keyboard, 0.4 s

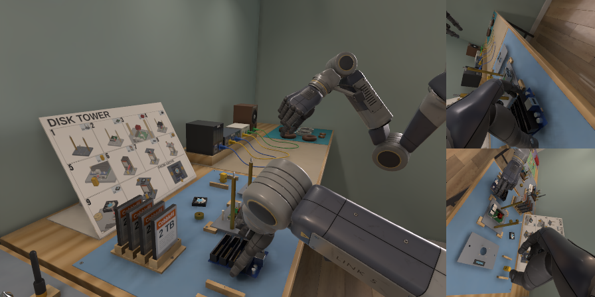R 197 156 749, -35 88 32, -68 -1 -73, 21, tips 16 22 124, 15 72 126, 6 44 74, -10 40 66, -21 39 60. L 53 335 431, -38 90 18, -43 0 -90, 91, tips 15 6 124, 24 -100 125, 6 -100 125, -10 -40 66, -22 -39 60. Base. Camera 362, 1 27 96, 100 -2 0

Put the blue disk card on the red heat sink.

R> x1 L> x35 thumb -1 -16 0 index 0 17 0 middle 0 15 0
